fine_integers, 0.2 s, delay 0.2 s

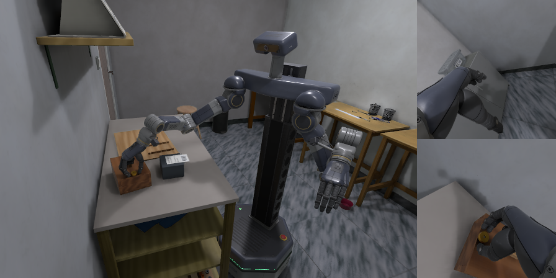R 688 -253 99, 0 0 -100, 96 -29 0, 33, tips 15 23 124, 24 70 126, 6 71 125, -10 40 66, -21 39 59. L 341 419 172, 20 4 -98, -96 -17 -20, 96, tips 15 12 123, 21 -106 124, 4 -106 125, -13 -107 122, -28 -104 102. Base. Camera 1046 569 680, -64 -64 -44, -72 70 3
68807,-25251,9876,-25258,-18657,-31,3270,1489,2286,12431,2362,7000,12578,637,7111,12521,-984,3988,6590,-2098,3944,5925,34094,41949,17176,-22801,19164,-1964,9600,1505,1200,12308,2110,-10568,12423,401,-10621,12529,-1254,-10690,12154,-2814,-10438,10222,0,0,0

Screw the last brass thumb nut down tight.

68822,-25259,9879,-25262,-18655,-28,1840,1499,2918,12431,2362,5970,12581,636,6330,12521,-991,4032,6561,-2149,3930,5977,34092,41967,17168,-22795,19160,-1970,9600,1505,1200,12308,2110,-10568,12423,401,-10622,12529,-1254,-10690,12154,-2814,-10438,10222,-3,-3,1
